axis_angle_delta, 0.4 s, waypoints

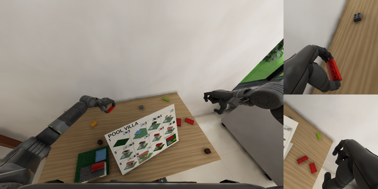R 374 -369 310, 0 1 -100, 97 26 0, 32, tips 15 14 108, 15 80 110, 6 43 74, -10 40 66, -21 39 59. L 516 260 79, 0 0 -100, -85 53 0, 58, tips 15 -9 124, 23 -82 125, 6 -83 125, -10 -43 56, -22 -42 51. Base. Head 0 47. Camera 73 0 728, 68 0 -73, 0 -100 0

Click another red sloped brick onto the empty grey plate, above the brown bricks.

right position: -0.1 0.0 0.0; rotation: 0.44 -0.90 0.04 0.1; gripper: 3.3; thumb: 0.0 0.0 0.0; index: 0.0 0.0 0.0; middle: 0.0 0.0 -0.1; ring: 0.0 0.0 0.0; little: 0.0 0.0 0.1
left position: -0.1 0.0 0.0; rotation: 0.43 -0.90 0.02 0.1; gripper: 4.3; thumb: 0.1 -2.1 -0.2; index: -0.1 1.2 -0.1; middle: 0.1 1.0 -0.2; ring: 0.0 0.1 0.0; little: 0.1 0.0 0.0
base: -0.9 -1.3 8.1
